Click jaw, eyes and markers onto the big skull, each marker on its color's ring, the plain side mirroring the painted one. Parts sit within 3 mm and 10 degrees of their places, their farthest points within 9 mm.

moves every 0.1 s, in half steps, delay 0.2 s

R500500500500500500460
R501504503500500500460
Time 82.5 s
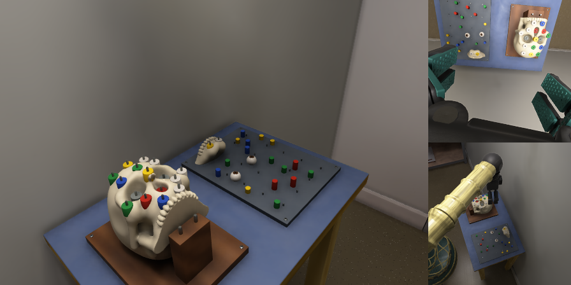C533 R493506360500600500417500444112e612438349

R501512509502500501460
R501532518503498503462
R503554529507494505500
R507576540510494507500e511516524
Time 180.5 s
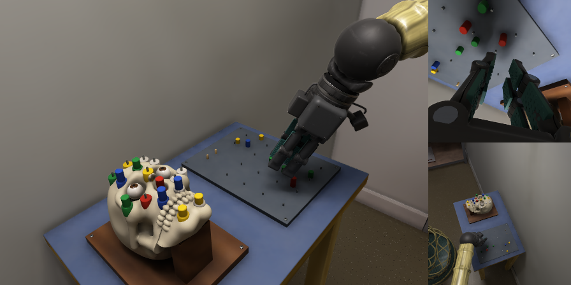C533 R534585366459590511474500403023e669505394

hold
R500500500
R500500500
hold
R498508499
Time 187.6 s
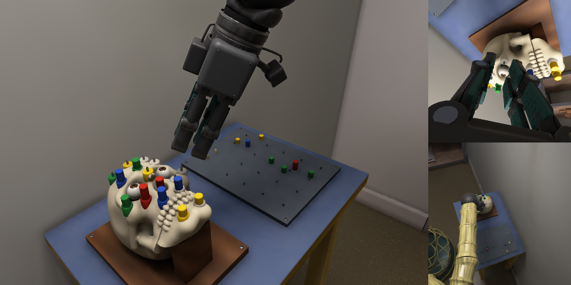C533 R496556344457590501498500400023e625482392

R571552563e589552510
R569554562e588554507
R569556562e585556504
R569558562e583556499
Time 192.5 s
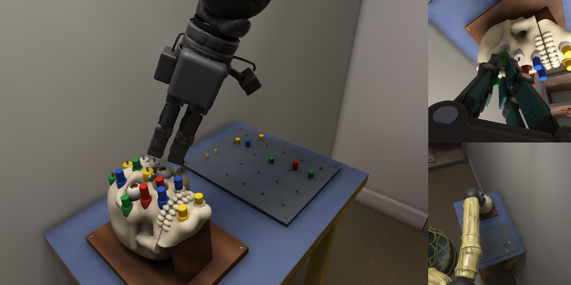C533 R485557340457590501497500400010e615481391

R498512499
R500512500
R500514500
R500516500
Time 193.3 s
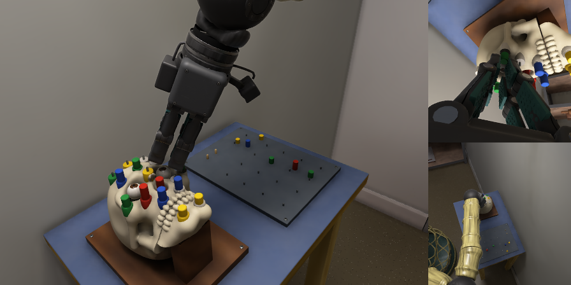C533 R485560340457590501497500400010e614482391

hold
hold
R497518501
R497522501e493514506
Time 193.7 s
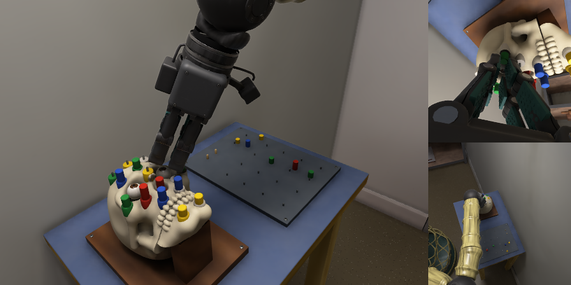C533 R485560340457591501497500400010e614482391

hold
hold
hold
R498510499
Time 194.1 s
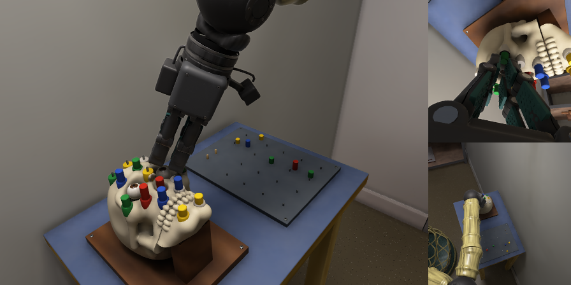C533 R485561340457590501497500400010e614483392

R500502500
R500500500
R500500500500500500510
R500500500500500500507
hold
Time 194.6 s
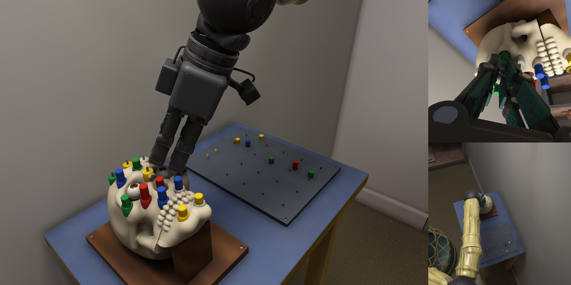C533 R485561340457590501497500400010e614482392

hold
R500498500
R500488500
R501476503
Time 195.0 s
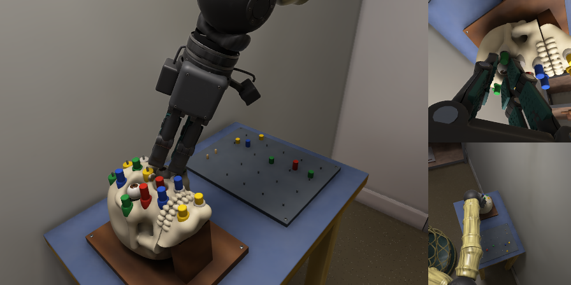C533 R485561340457590501497500400017e614482392

R505458513500504500500e519492497
R510446528500506500506e529492497
R519456552500506500500e545500502
R528476571500506500500e555514508
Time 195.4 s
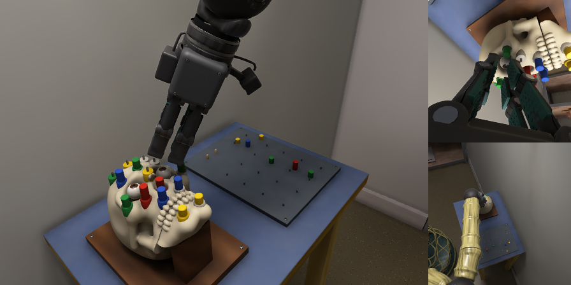C533 R486555341457590502496500400017e617481391

R534500589500506500500e559530515
R537520596500506500500e562540518
R537536596500506500500e558542516
R537544596501508498500e553540514
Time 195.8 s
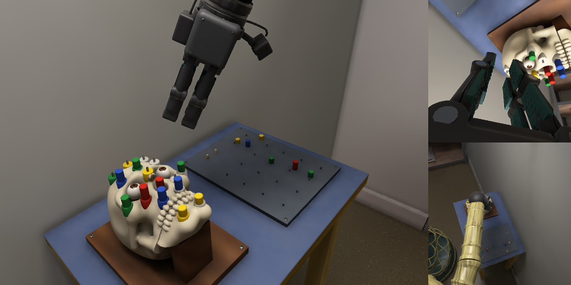C533 R491549356457590503492500400023e628484393

R535550591501508498500e548542514
R534554589502506501500e545544513
R535558587502506501500e543544512
R533564584500508500500e536544511
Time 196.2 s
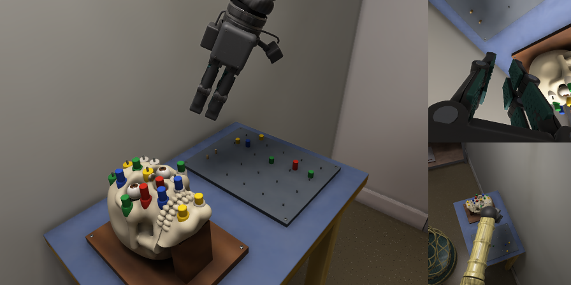C533 R499559377458591505487499401023e640494397

R531566581500508500500e531542509
R530570578503508499500e527542509
R526566566503506499500
R520560550500506500500
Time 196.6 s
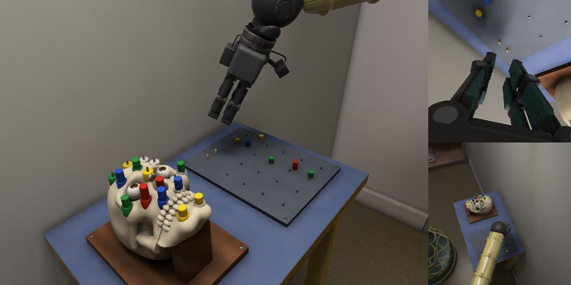C533 R506572396458590507482499402023e649503399

R512546529500506500500
R505530513
R500512504
hold
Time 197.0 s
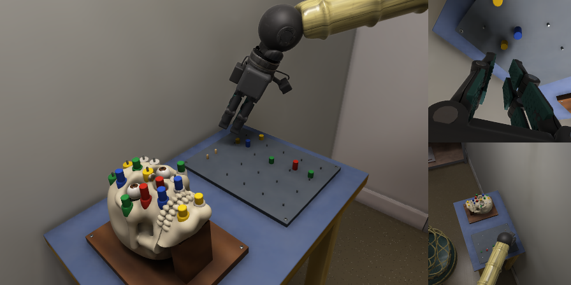C533 R511586408458590509477499403023e652510401

hold
hold
hold
R499514497
R497526497e496514505
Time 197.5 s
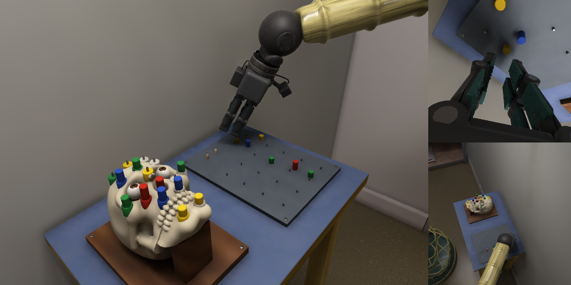C533 R511587409458590510477500403023e652510401

R497528497e496516505
R499520497e497510503
R501510498
hold
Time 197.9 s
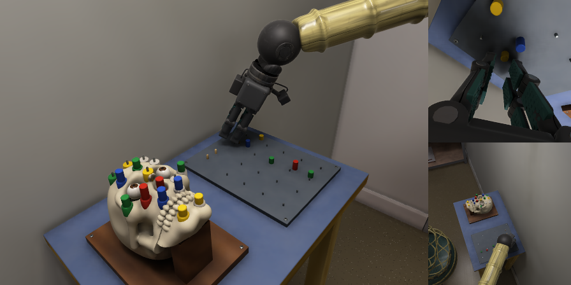C533 R511592408459590509477500403023e651513401

hold
R498500499500500500477
hold
hold
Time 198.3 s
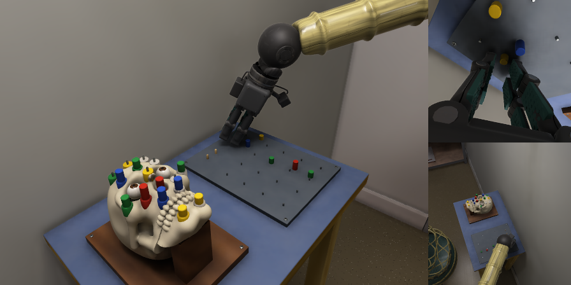C533 R511593408458590510477500403023e651513402

hold
R500498500
R498488499
R498476495
R490462478
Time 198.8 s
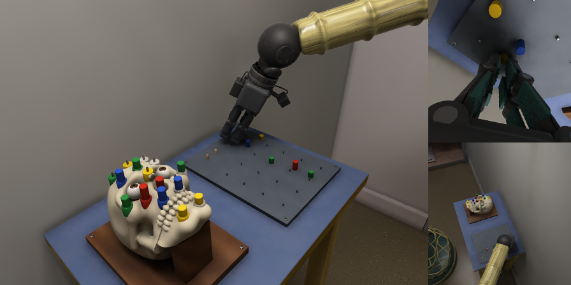C533 R511593408458590510477500403010e651513402

R479450458e486474496
R468446438e471466496
R461444424e461458494
R457444414e453456493
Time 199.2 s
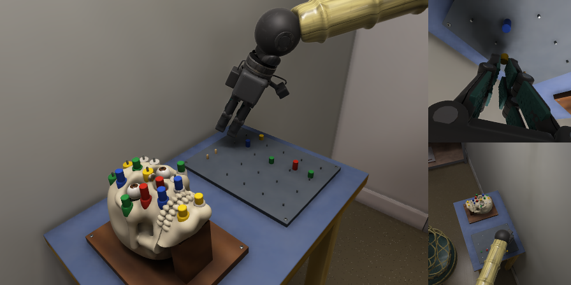C533 R508584402458590510477500403010e650509401

R457448412e449456491
R457452412e446456490
R455454411e442456488
R454456410e436456486
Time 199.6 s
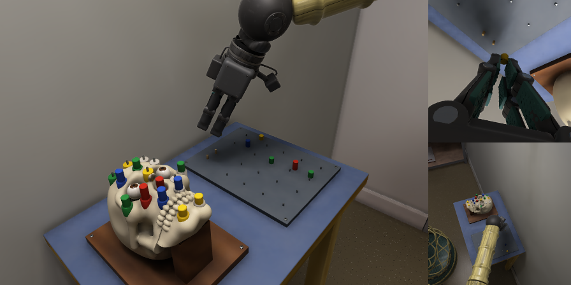C533 R499572383459590510477500403010e640499399

R454458410e435456483
R455458411e435456479
R456460409e432456475
R454460409e429456472
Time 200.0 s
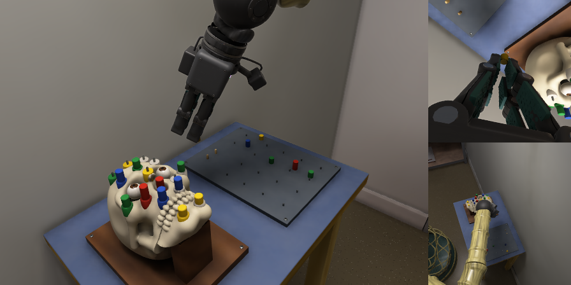C533 R489563364459591510477500403010e626489396

R454462409e430458470
R459470419e436466472
R466478431e444472474
R476488450e460482481
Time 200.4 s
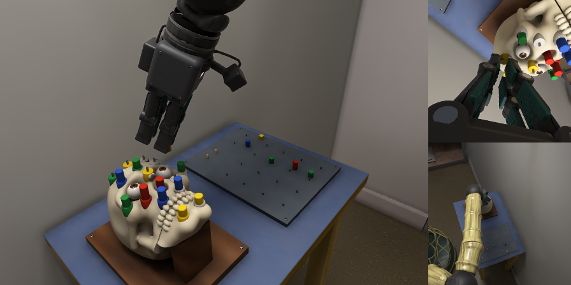C533 R479554344459591510477500403010e611479389

R485496470e476492490
hold
hold
R500500500
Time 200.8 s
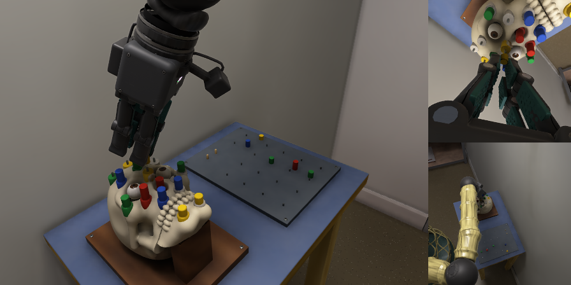C533 R474552334459591510477500403010e601474385

hold
hold
hold
R502504501
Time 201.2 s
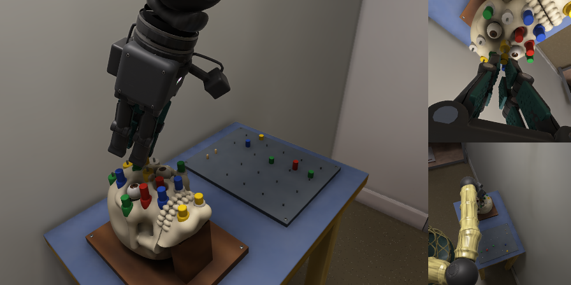C533 R474552334459590510477500403010e601475385

R500510500
R500512500
R500512500
R500514500
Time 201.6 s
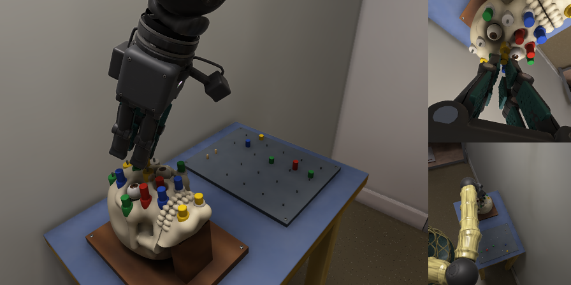C533 R474554334459590510477500403010e601475385

R498518499
R497520501
R497522501
R497522501
